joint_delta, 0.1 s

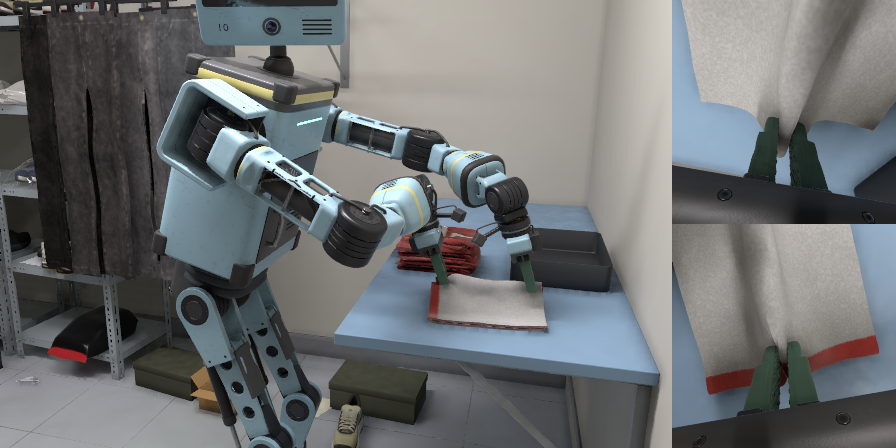R joints 76 13 -82 102 41 -93 79, 449 7 892, 35 2 -93, 6 -100 1, 9. L joints 93 1 -94 49 68 -68 -123, 640 22 890, 31 1 -95, -6 100 -1, 12. Torso joints 483. Base. Camera 611 -1351 1361, -29 93 -25, 96 29 0

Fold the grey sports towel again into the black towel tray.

R519498509508525480507495 L516507508517506481503494 B500500500
